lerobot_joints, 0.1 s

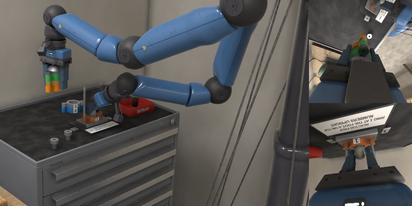R joints -22 5 95 -41 -70 56, 586 -157 62, 66 -39 -64, 51 86 0, 33. L joints -21 54 53 0 -107 -84, 667 -16 193, 0 -1 -100, -96 27 0, 55. Torso joints 839. Base. Camera 47 1407 705, 18 -92 -35, -97 -22 6
{"right_j1.pos": -22.2, "right_j2.pos": 4.8, "right_j3.pos": 95.5, "right_j4.pos": -40.5, "right_j5.pos": -69.8, "right_j6.pos": 56.5, "right_grip.pos": 36, "left_j1.pos": -21.5, "left_j2.pos": 54.1, "left_j3.pos": 52.7, "left_j4.pos": 0.3, "left_j5.pos": -106.6, "left_j6.pos": -83.9, "left_grip.pos": 58, "t1.pos": 839.3, "forward.pos": 0.0, "left.pos": 0.0, "turn_left.pos": 0.0}

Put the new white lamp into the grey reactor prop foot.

{"right_j1.pos": -22.3, "right_j2.pos": 4.5, "right_j3.pos": 96.0, "right_j4.pos": -40.4, "right_j5.pos": -70.3, "right_j6.pos": 56.3, "right_grip.pos": 42, "left_j1.pos": -21.5, "left_j2.pos": 54.0, "left_j3.pos": 52.8, "left_j4.pos": 0.3, "left_j5.pos": -106.7, "left_j6.pos": -83.8, "left_grip.pos": 48, "t1.pos": 839.4, "forward.pos": -0.2, "left.pos": -0.1, "turn_left.pos": 0.0}
